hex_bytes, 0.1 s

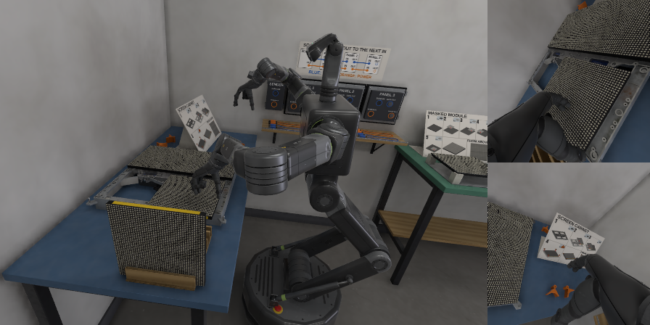R 25 324 1315, 1 100 0, -80 1 60, 94, tips 14 -7 124, 24 101 126, 6 102 126, -10 40 66, -22 39 59. L -97 542 819, 8 98 -16, 87 -15 -47, 84, tips 15 3 124, 24 -96 126, 6 -96 125, -10 -40 66, -21 -39 60. Base. Camera 651, 3 44 90, 100 -7 0

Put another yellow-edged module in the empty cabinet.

80080080080080080005580080080080080080080080080080080080080080080083481B8088327DF8DD1F3800800800800800800800800800800800800800800800800800800
